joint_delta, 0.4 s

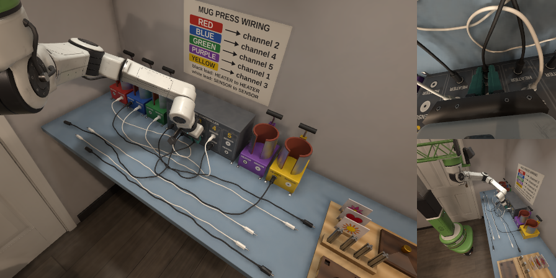R joints -45 72 113 96 -43 -59 -70, 829 -44 47, 43 0 -90, 0 100 0, 14. Torso joints 528. Base. Camera 228 -443 736, 63 36 -69, 55 -83 8

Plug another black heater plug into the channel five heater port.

R500500500501498499500513 B500500500
